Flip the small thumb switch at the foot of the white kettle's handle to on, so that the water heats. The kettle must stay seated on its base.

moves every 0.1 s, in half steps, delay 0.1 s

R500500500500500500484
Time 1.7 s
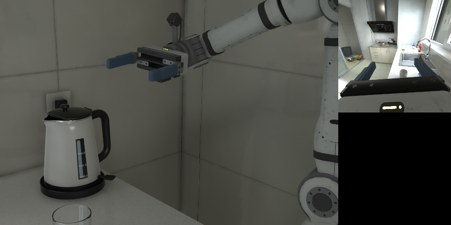C515 R477534464438507422422491562110e584496458

R501514512500504498500
R503534530502508494469
R506560552502514490500
R507578568503520488471
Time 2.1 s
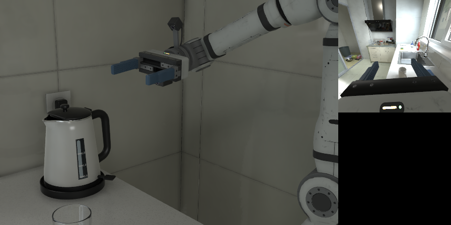C515 R478538468435509425424493565088e584496459

R505590576503524486500
R503592578505526484473
R503592578505528482500
R501594576505528482475
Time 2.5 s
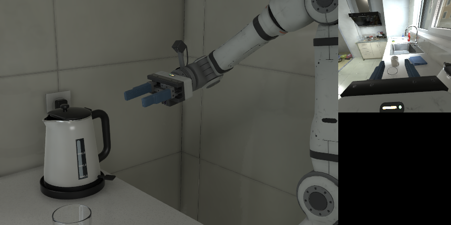C515 R479556483425518436435498576052e580496463

R501594576505530480500
R497596578505532480477
R497590574505534478500
R495588570505534478477
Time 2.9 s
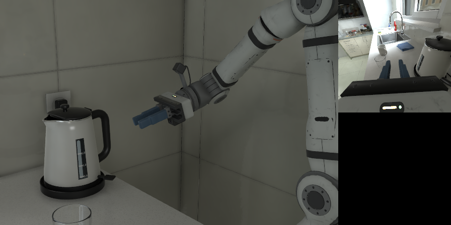C515 R479575498417530454452503588018e575497470

R493582564507534478500
R491578560507534478500
R488570553507534478500
R488564547505534478500
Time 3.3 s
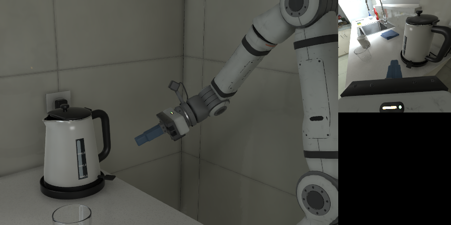C515 R477591511414545475474505597000e571499475

R484556541505534480500
R481550535505534480500
R481544527505532480500
R483534519505530482500
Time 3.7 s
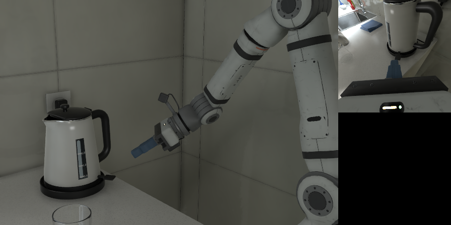C515 R474603519418557496498503600000e567500477

R487522513505522486500
R490514506504516490500
R494506504
R498502500500504498500
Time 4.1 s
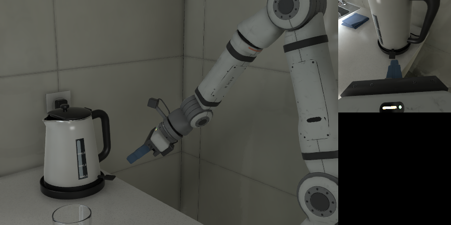C515 R472607521424565509512500599000e564500476

R500500500
hold
hold
R484504499
R468508497
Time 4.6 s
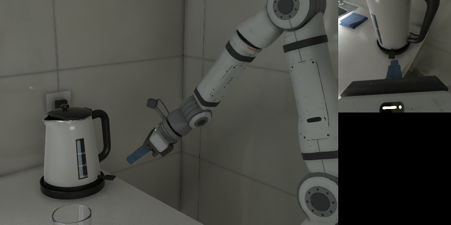C515 R471608521425565510513500599000e564500476

R452516496
R448518496
R452524496
R460526498
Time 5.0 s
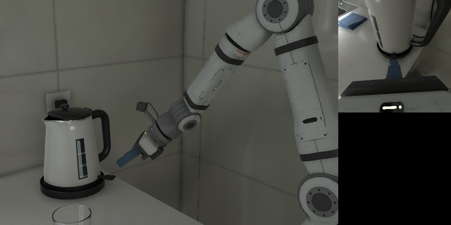C515 R463610521425565510513500599000e558502478

R472526499
R484524501
R494524500
R498520500
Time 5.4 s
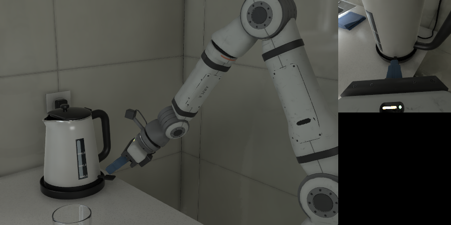C515 R457616520425565509513500599000e551505481

R500516500
R500512500
hold
hold
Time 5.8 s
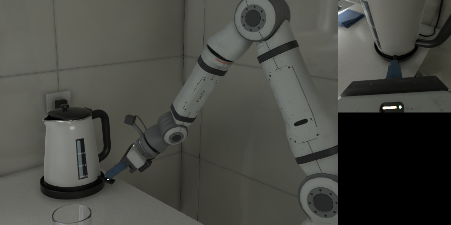C515 R457619520425565509513500599000e549507483

hold
R504484498
R508468498500500500540
R524448495500500500540
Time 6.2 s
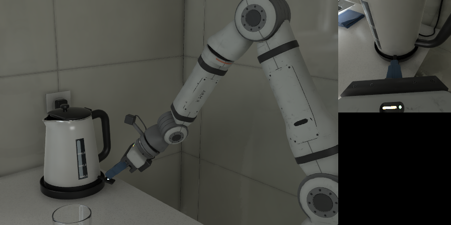C515 R457618520425565509513500599000e549507483

R540438494500500500540
R560426491500500500540
R574424489500500500540
R578428489500500500540
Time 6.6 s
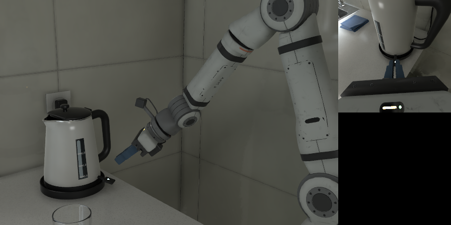C515 R466605519424565510513500599010e561501476

R572440489500500498540
R554456492500500498540
R536472494500500500540
R516486497500500500540
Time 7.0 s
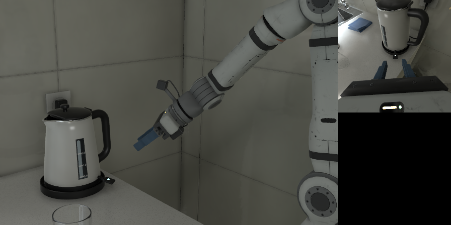C515 R478594517425565510513500599042e577497465

R504496500500500500540
R500498500500500500540
R500500500500500500540
R500500500500500500532
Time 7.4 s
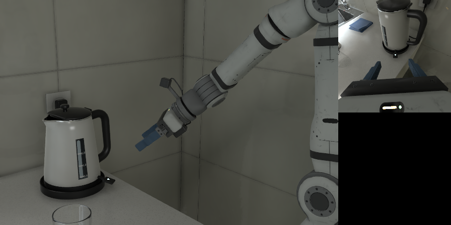C515 R480592517424565510513500599082e579496463

hold
hold
hold
hold
